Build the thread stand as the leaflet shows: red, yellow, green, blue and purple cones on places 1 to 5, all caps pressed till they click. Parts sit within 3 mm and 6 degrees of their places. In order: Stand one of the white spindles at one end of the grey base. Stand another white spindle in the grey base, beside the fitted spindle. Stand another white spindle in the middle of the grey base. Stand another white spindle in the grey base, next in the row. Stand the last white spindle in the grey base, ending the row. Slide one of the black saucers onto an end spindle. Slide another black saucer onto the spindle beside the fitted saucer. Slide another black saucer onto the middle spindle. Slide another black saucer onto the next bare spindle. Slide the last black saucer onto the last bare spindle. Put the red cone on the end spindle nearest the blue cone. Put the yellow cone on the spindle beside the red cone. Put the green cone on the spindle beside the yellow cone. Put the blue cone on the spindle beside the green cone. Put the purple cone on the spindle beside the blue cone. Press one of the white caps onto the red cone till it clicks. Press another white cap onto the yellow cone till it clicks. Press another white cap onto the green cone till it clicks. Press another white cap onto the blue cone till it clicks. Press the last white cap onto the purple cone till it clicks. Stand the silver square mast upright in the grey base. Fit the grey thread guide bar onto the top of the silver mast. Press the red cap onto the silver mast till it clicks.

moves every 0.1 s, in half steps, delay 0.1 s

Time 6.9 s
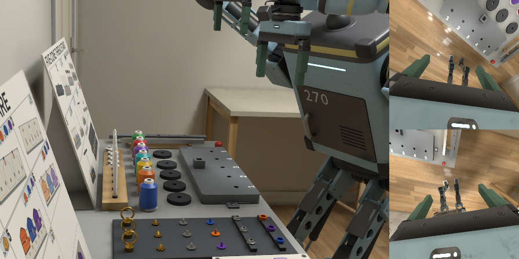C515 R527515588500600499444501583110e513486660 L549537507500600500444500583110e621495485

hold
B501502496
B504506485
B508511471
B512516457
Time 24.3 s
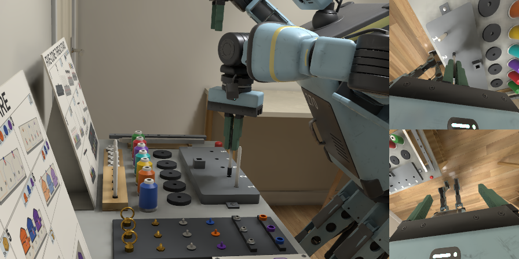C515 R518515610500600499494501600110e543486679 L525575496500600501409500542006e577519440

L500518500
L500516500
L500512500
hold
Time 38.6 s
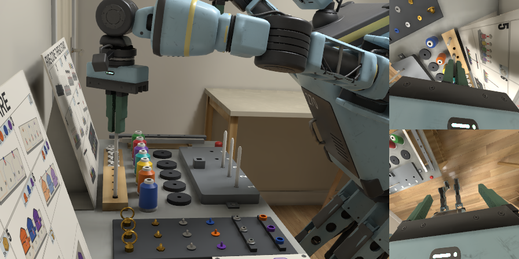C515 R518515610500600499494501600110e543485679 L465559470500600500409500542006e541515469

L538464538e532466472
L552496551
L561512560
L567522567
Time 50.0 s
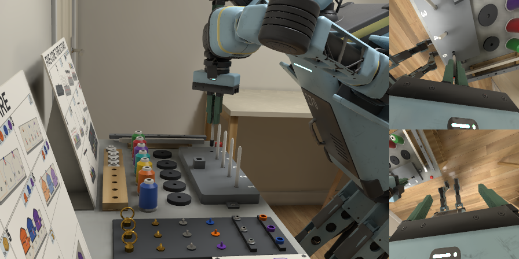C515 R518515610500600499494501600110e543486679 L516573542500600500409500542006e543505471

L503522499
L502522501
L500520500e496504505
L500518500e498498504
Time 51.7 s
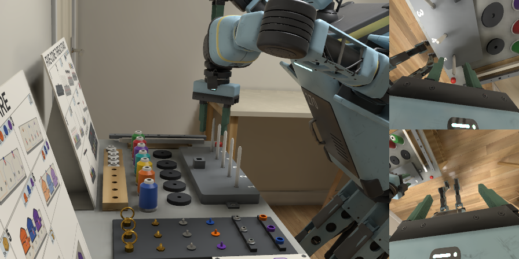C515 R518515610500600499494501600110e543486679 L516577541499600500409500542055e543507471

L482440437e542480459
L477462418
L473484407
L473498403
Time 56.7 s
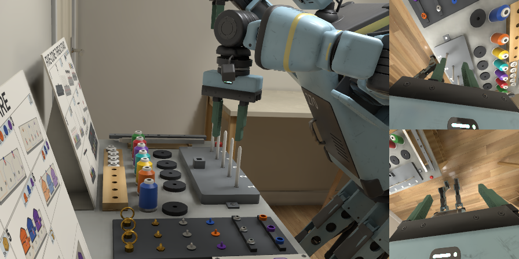C515 R518515610500600499494501600110e543486679 L522563479499600500410499543038e586519437

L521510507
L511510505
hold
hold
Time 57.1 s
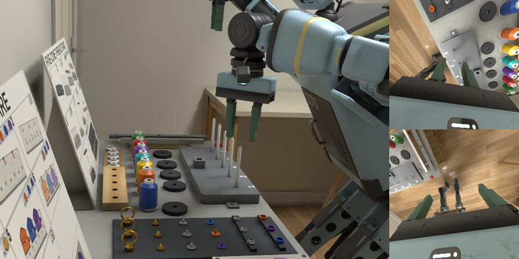C515 R518515610500600499494501600110e543486679 L527564481499600500410499543038e589521436

hold
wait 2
L493504495500492500521
L483508488500482500500
L475510482500472500500
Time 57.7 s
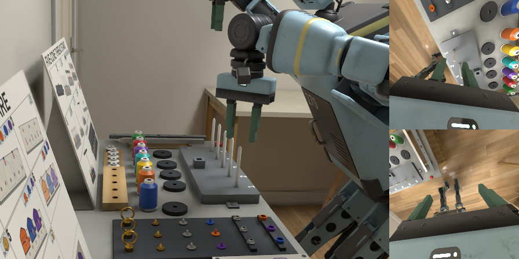C515 R518515610500600499494501600110e543486679 L527565481500600500409500540038e589521436

L469512480500468500500
L466514478498466499500e487488505
L467514477498464499500
L467512477500464500500
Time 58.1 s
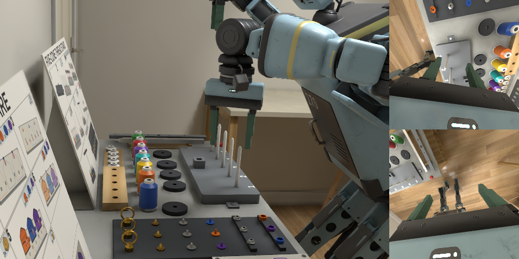C515 R518515610500600499494501600110e543486679 L521568476500600500402500518059e586520436

L467514477500464500500
L467512477499464502500
L468512479499464502500
L468512479500466500500
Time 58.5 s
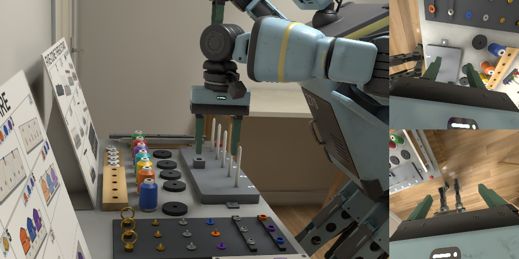C515 R518515610500600499494501600110e543486679 L513570471500600500400500490059e582520438

L467514477500466500500
L467514477499464502500
L467514477499464502500
L467512477498464499500
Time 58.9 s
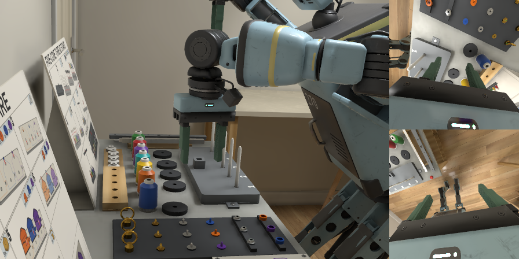C515 R518515610500600499494501600110e543486679 L506573466500600500407500464059e578520439

L468512477498466499500e477490512
L471512481500468500500
L476508485499470502500
L481510487499478502500
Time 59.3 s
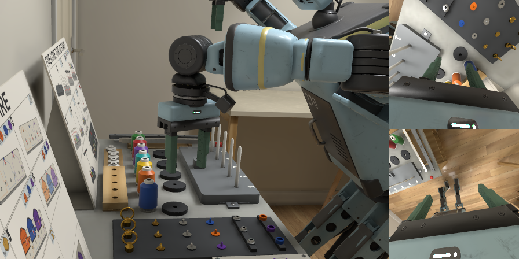C515 R518515610500600499494501600110e543486679 L499576461501600500419501441059e573518441

L485512489500486500500
L490512493500492500500
L493510497
L496504498500498500500
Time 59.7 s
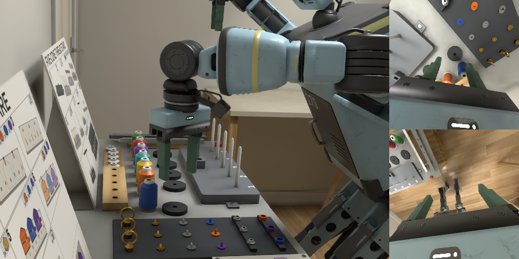C515 R518515610500600499494501600110e543486679 L496578459501600500428500431059e571519443

hold
L500500500
hold
hold
L500520500
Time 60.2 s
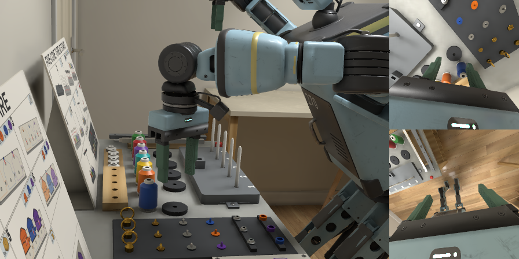C515 R518515610500600499494501600110e543486679 L495579458501600500428500430059e570519443

L500544500499500502500
L501558498
L501558498
L502546501
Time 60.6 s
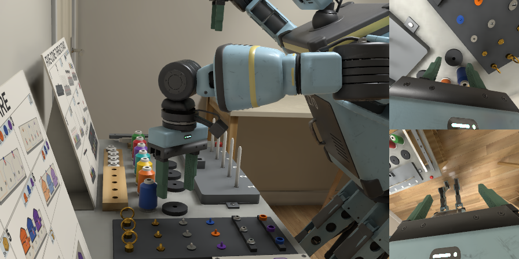C515 R518515610500600499494501600110e543486679 L495589458500600500428500430059e570522442

L500530500
L500520500
L500514500
hold
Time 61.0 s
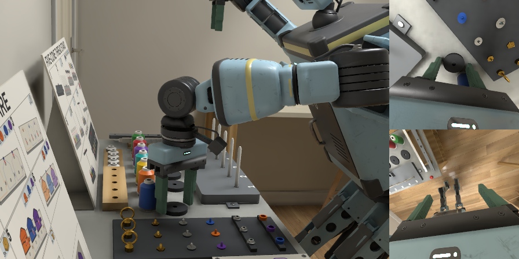C515 R518515610500600499494501600110e543486679 L496595458500600500428500430059e569525442

hold
L500500500500500500479
hold
hold
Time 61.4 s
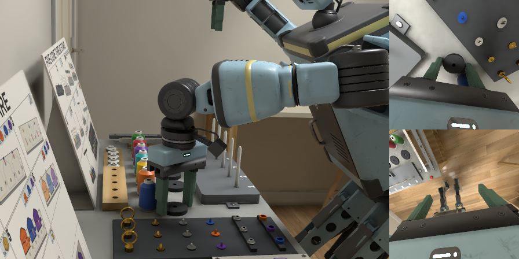C515 R518515610500600499494501600110e543486679 L496596458500600500428500430050e569525442

hold
L499496502
L499472502
L502444501e507480499
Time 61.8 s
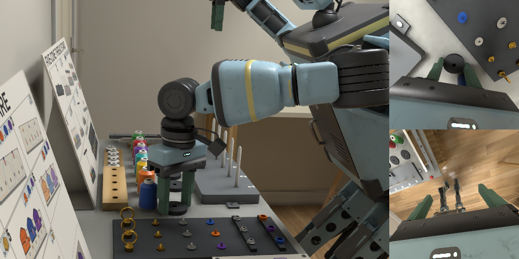C515 R518515610500600499494501600110e543486679 L496595458500600500428500430048e569525442

L507418503e514470498
L515404511e519470495
L542416529e533478489
L566434544e547486482
